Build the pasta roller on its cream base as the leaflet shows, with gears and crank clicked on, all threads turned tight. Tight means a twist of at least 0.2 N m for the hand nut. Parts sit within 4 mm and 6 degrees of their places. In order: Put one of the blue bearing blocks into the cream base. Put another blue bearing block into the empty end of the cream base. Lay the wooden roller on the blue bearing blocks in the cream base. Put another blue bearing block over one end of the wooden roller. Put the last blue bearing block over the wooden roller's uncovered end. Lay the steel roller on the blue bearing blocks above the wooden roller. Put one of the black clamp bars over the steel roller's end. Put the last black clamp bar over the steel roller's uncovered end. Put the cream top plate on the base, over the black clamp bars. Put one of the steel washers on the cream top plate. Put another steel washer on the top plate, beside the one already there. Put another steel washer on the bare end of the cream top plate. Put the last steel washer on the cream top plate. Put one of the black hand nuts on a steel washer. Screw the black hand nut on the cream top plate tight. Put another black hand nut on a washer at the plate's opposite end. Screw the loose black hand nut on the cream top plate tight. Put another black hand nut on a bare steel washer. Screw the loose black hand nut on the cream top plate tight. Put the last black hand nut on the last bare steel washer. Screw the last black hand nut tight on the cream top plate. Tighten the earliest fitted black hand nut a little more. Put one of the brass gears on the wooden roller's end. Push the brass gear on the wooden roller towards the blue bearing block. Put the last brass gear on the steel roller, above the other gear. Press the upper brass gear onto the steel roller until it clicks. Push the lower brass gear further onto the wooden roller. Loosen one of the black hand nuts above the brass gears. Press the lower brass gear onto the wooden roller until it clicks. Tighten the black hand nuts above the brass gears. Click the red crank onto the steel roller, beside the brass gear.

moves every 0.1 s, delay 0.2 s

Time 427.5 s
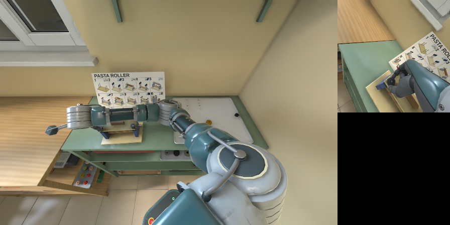C551 R408626325500600500450500587010t512530625i516566624m507544567r490540559l478541554e500596326 E461550

R501500499499453499500t501500499i500503500e529488515
R500500499499452499500t501501500i499498501m500500507r500500506l501498505
R500500499499452500500t501500500i500491501
R500499499499461501500t501504499i500499500m500500505
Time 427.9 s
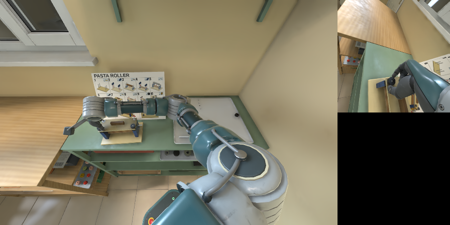C551 R408625325500600500411500545013t514528624i515570624m507544568r490540560l478540555e509593330 E461550

R500499499500479501500t501511498i501494498m500500499r500501499l500501499
R500499498500501500500t502515496i502490496m500500497r500500497l501500497
R500499498500525500500t501514496i502488496m500500497l501500497
R499499498500541501500m500500497r500500497l501500497
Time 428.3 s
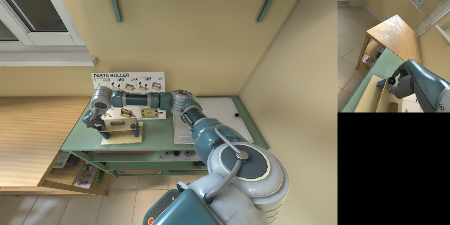C551 R408626325500600501400500504009t515531624i515567625m507544573r490540565l479539558e514589332 E461550

R499498499501547501500t502513496i501488497m500500497r500500497
R499498500501548501500i501489497m500500497l500500498e474506490
R499498500502548500500m500500497r500500497l500500498
R499497500502539500500
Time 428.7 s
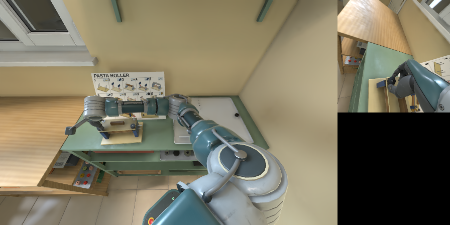C551 R408626325500600499418500558008t514532624i516566625m507544569r491540561l479539555e510593330 E461550

R499497500501521500500t503515496m500500497r500501497l500501498
hold
Rt505515496m500500497
Ri501491498m500501498r499501499l500501499
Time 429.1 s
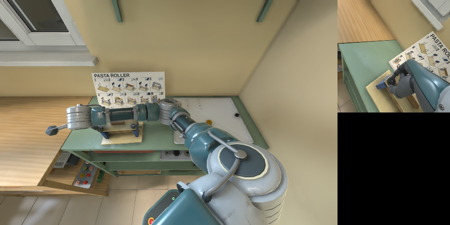C551 R409626325500600500451500587008t513531624i516565624m507544566r491540558l479540552e500595326 E461550

R499498501501500500500t502509498i500495499m500500499r500501500
R498497501t499501500i500499500m500500501r500500501l500500501
R498498500501492500500t499499500i500501500r500499500l500499501
R499499500500473499500i500502500r500499500
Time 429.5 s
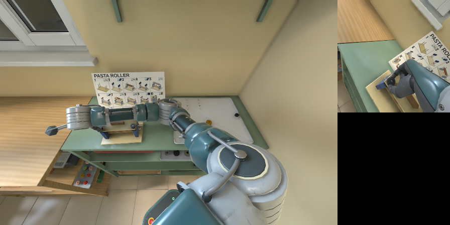C551 R408626325500600500451500587009t514530625i516565625m507544563r490541557l478541551e500595326 E461550

R500500500499457499500t500500499i500503500m500500501
R501500500499452499500t500499499i500503500e530488515
R501500499499451499500t500499499
R500500498499451499500t500497500m500500502r500500501l501500501
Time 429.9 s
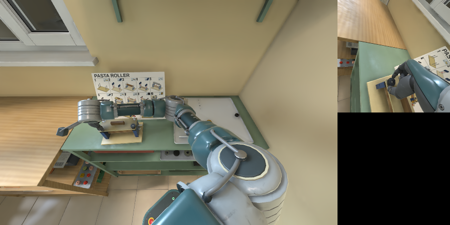C551 R408626325500600500419500558013t513527625i516567625m507544565r491540557l478540552e507594329 E461550

R500499499499451500500t501496500m500499505r500499503
R500499499498452500500i500501500m500500506r500501505l501499505
R500498500498453500500t501498500m499500506r500500504
R499498499499453500500t501499500
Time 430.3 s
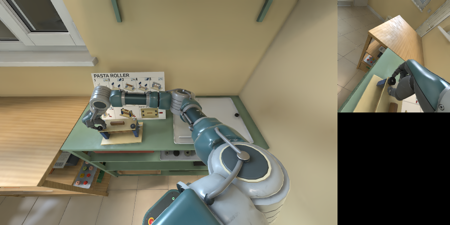C551 R408626325501600501400501491017t514524624i516569625m507543569r491540559l479540553e513588333 E461550

R499498499499452500500i499501500r499500502l500500502
R499498499499451500500m500500501r499500502
R500498499499458500500m500500501r500500502l500500502
R500498499500477500500r500500502
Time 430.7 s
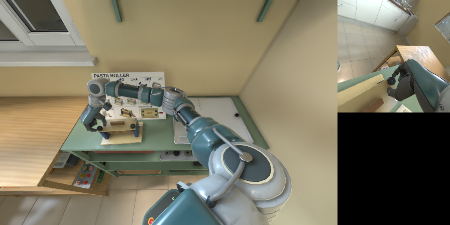C551 R408626325500600501430501429019t515523624i515570625m506544573r490540563l479539558e504585331 E461550

Rm500500501
Rr500500501
R501500499500500500500
hold
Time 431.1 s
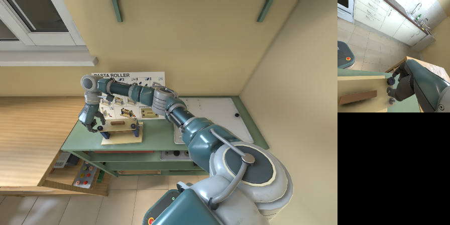C551 R408625325500600500453500412019t515523624i515571625m506543574r490540565l479539559e495583329 E461550

hold
hold
hold
R500501496
R500502495500503500500
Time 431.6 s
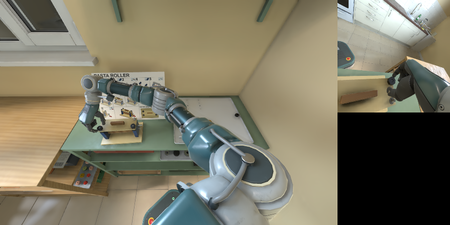C551 R408625325500600500453500411019t515523624i515571625m506543574r490540566l479539559e495583328 E461550

R500502495501512500500
R500500497501523500500t500502500i500499500
R501500498500528500500t500504500i500497500
R501500498500527501500e522504507
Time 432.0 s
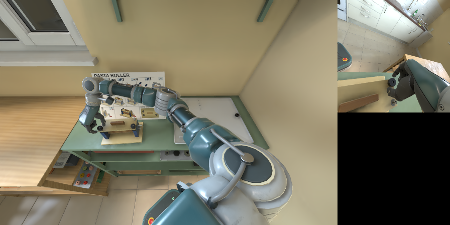C551 R408626324500600501443501418019t515523624i515571625m506543574r490540566l479539559e497584329 E461550

R500500498500516501500t500504500i500497500
R500500498500505500500t500503500i500497500
Rt500503500i500497500
Rt500503500i500497500
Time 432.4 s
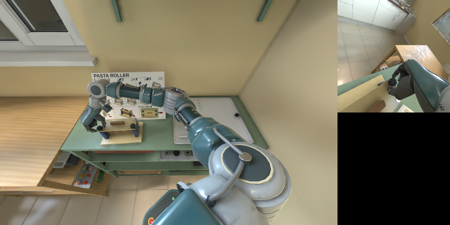C551 R408626324500600500421500439013t515527624i515568625m506543574r490540566l479539559e506586332 E461550

Rt500498500i500497500
Ri500497500
Rt501507499i501494499
Rt503526492i504478492m500500498r500500498l500501498
Rt505540481i507464481m500500497r500500497l501500497
Rt505543477i507460476m500500497l501500497
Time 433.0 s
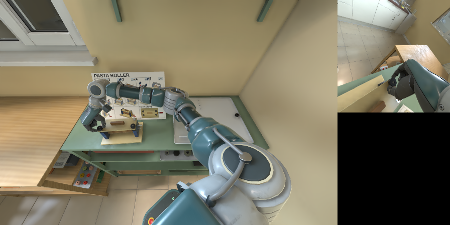C551 R408626324500600500421500439011t515528624i515565625m506543574r490540566l479539559e506586332 E461550

Ri507460476m500500497r500500497l501500497
Ri507462478m500500497r500500497
Rt506541478m500500497l500500498
Rm500500497r500500497l500500498
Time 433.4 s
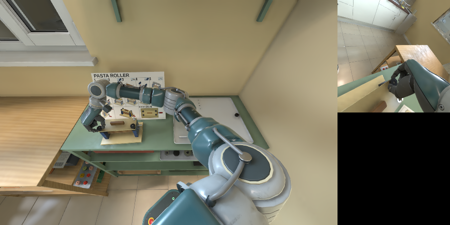C551 R408626324500600500421500438005t515532623i517562624m506543571r490540562l479539556e506586332 E461550

hold
Rm500500497r500501497l500501498
R498499500501504500500
R498499500501511501500t505541477m500500497
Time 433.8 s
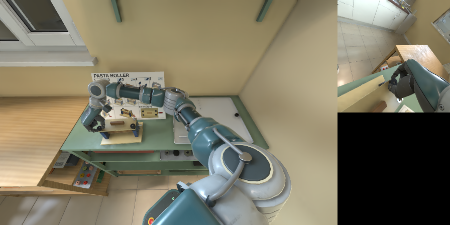C551 R408626324500600500421500438005t516532624i516562624m506543567r490540559l479539554e505586332 E461550

R499499500500516501500m500501498r499501499l500501499
R499499500500518501500
R498499500501519500500
R499499500501519500500m500501499r500501499l500501499
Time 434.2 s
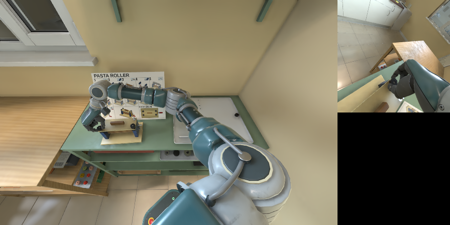C551 R408626324500600500414500449005t516533623i516562624m506544564r490541557l479541552e508587333 E461550

R499499500501519501500
R499499501501519501500
R499499501501518500500
R499499501501518500500
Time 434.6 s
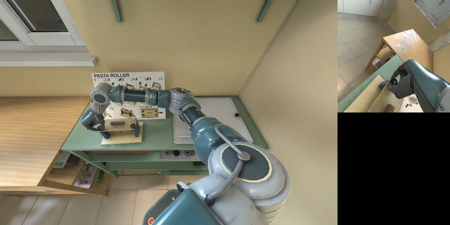C551 R408626324500600500403500474005t516533623i516562624m506545563r490542556l478542551e512587333 E461550

R500499502501519500500
R500499502501519501500e501499500
R500499502501519500500
R500499502501519500500
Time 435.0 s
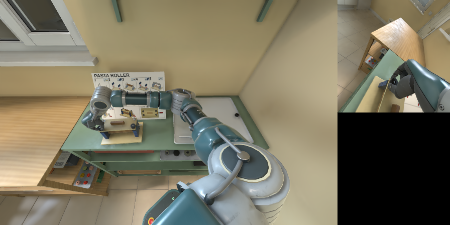C551 R408626324500600500400500500005t516533623i516562624m506545562r490542556l478542551e514588333 E461550

R501499502501519500500
R501499502501519500500
R501499502501519500500
R502499502501519500500
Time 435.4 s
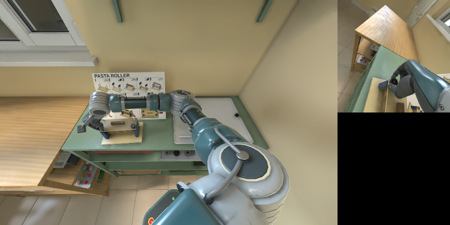C551 R408626324500600500403500526005t516534623i516562624m506545562r490542556l478542551e513589333 E461550

R502499502501519500500
R502498502501519500500t505539479i507461477r500501500
R502498502501519500500
R503498502501519499500e488500497
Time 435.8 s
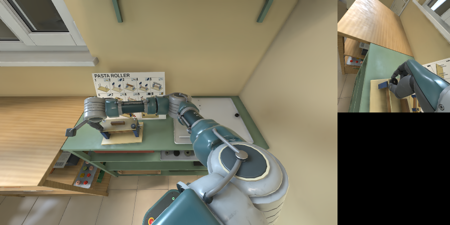C551 R408626323499600500414500551005t516534623i516562624m506545562r490542556l478542551e510592331 E461550

R503498502501519499500
R503498503501519500500
R503498503501519500500
R504498502501519499500
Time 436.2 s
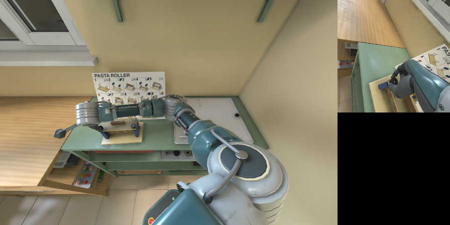C551 R408626323500600500430500571004t515534623i517563624m506545562r490543556l478542551e506592329 E461550

R504498502501515499500
hold
R505498502501503500500
hold
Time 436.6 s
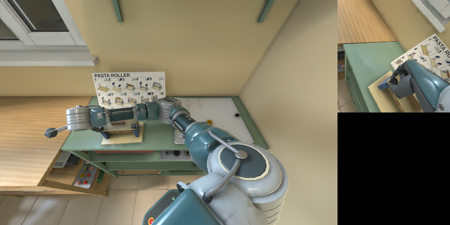C551 R408626323500600500449500586004t514534623i517563624m506545562r490543556l478542551e501594326 E461550

Rt508538479i506460476
R502499499500500500500
hold
R502499500
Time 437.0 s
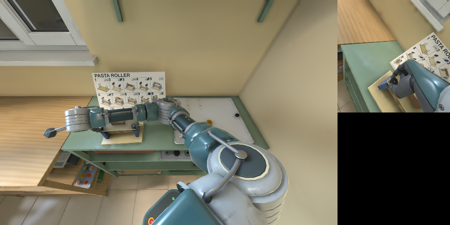C551 R408626323499600500450499587004t514535623i518563624m506545562r490543556l478542551e501594326 E461550

hold
Rt505524490i503474489
Rt501504499i500495499
Rt500499500i501501500
Rt500499500i501501500
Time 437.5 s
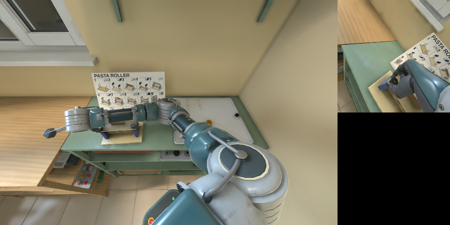C551 R407626323499600500450499586004t514534623i517563624m506545562r490543556l478542551e500594326 E461550

Rt500499500i501501500
Rt499498500i500501500
Rt500491500i500505500m500499503r500499502l500499502
Rt500490501i498507500m500498507r500497504l500499503
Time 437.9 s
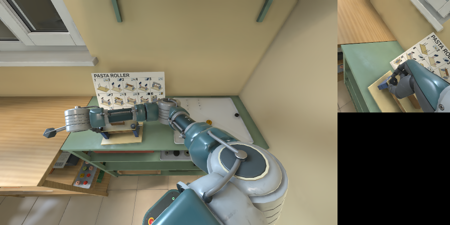C551 R407626323499600500450499587009t514532623i518567625m506545562r490543556l478542551e500594326 E461550

Rt501493501i498508500m500498508r500498506l501498506
Ri498503500m500499507r500499504l500499504
R500499500i499498500m500500505l500500503
R502497503500501499500i499496500r500500502l500500502
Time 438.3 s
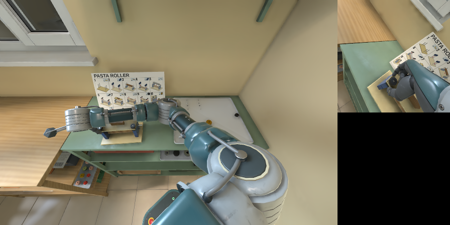C551 R408626323499600500450499587021t514523624i516574625m506543570r490540561l478540555e499594326 E461550

R503496505500494498500i500497500
R502498503499476498500r500500502
R501499500499459499500m500501501r500500502l501500501
R501500499499453500500r500500502
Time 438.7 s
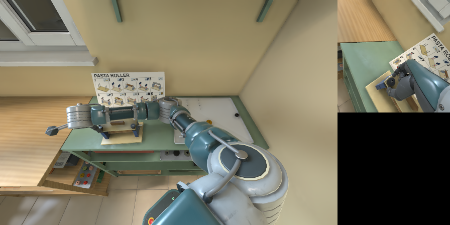C551 R408626325501600500444501583020t515522624i515571625m506543573r490540563l478540558e501593327 E461550

R500500498499452500500r500500502e525488512
R500500498498451500500l500499501
R500499498498451500500
R499499499498453500500
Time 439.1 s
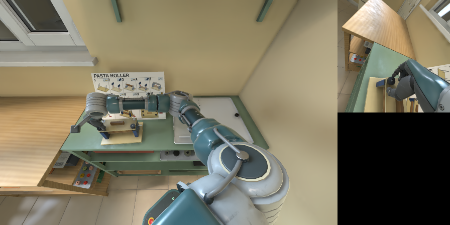C551 R408626325502600501404501529020t515522624i515571625m506544574r490540566l479540559e511590332 E461550

R499499499498453500500
R499499499499453500500
R500498499499452501500
R500498499499451500500
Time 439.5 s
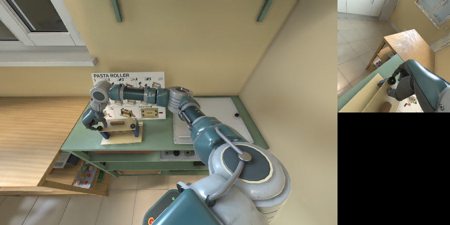C551 R408626325502600500408502460020t515522624i515571625m506544574r490540566l479539559e511586333 E461550

R500498499499457500500
R499498498499475500500
hold
hold
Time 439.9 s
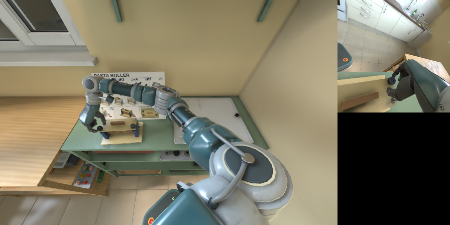C551 R408625325501600500450500413020t515522624i515571625m506544574r490540566l479539559e497583329 E461550

hold
hold
hold
hold
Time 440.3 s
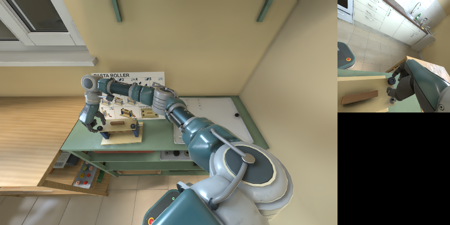C551 R408625325501600500452500412020t515522624i515571625m506544574r490540566l479539559e495582329 E461550

hold
R500501497500500501500
R500502495500498501500t500503500i500498500
R500501496500489501500t500505500i500495500
R500499498500480500500t500505500
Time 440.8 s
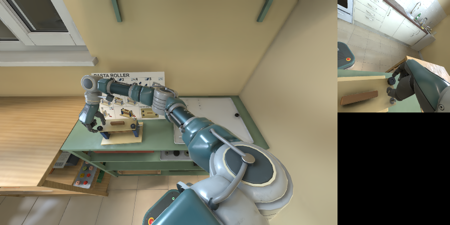C551 R408625325500600500452500412020t515522624i515571625m506544574r490540566l479539559e495583329 E461550

R499499499500484500500t500505500i500495500
Rt500504500i500495500
R501499499501499500500t500499500i500495500
Rt501508498i501492498
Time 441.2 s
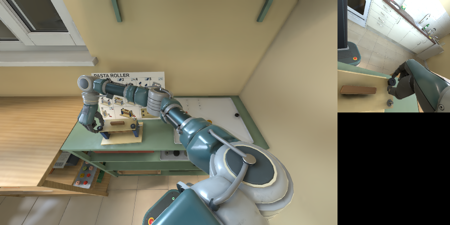C551 R408626324500600500471499404012t515528624i515566625m506544574r490540566l479539559e490581326 E461550

Rt502525491i504476490m500500497r500500497l500500498
Rt505539481i508462479l501500497
Rt505542477i509458475m500500497r500500497
R500499498500499500500t505542477m500500497r500500497l501501497
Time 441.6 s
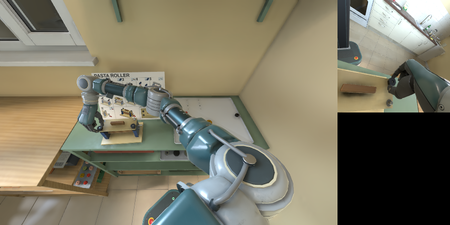C551 R408626324500600500472500404009t515530624i515564625m506544574r490540566l478539559e490581326 E461550

Rm500500497r500500497
R500499498t505541478m500500497r500500497l500500498
R500499498500501500500m500500497r500500497l500500498
R501499497500508500500
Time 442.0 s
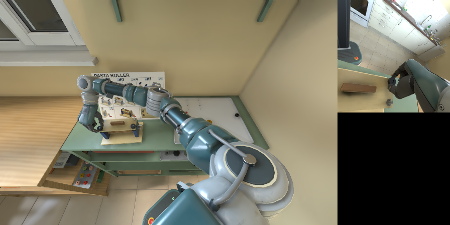C551 R408626324500600500472500404007t516532624i515564625m507544570r490540561l479540555e489581326 E461550

R501499497501515500500m500500497r500501497l500501498
R500499497501518500500
R500500497500518500500m500500497l500501498e517502507
R500500497500518500500
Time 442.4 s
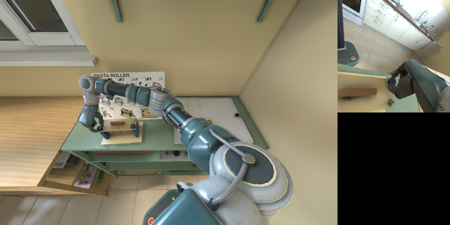C551 R408626324500600500462500408007t514532623i515564625m507544566r490540558l479540553e493583327 E461550

R499500498500519500500m500501498r499501499l500501499
R499500498500519501500
R499500498501519501500t513541478r499502499
R499500498501519500500
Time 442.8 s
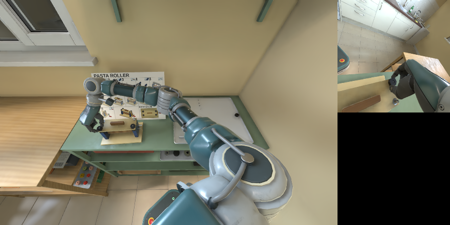C551 R408626324500600500438500421006t509532623i516563625m507544563r490541557l478541551e500584330 E461550

R499500499501519500500t516541478i507460477
R499500499500518501500t517541478
R499500499500519501500t518541477
R499500499501519500500
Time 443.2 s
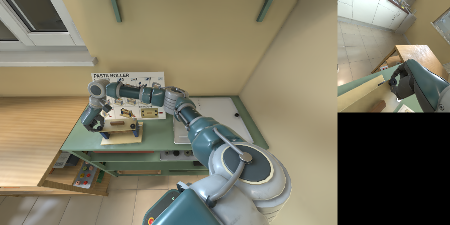C551 R408626324500600500419500441006t507533623i517563624m507545563r490543556l478542551e506586332 E461550

R499500499501519500500
R499501499501519500500t519541477i507460477
R499501499501519500500
R499501499501519500500t520542476
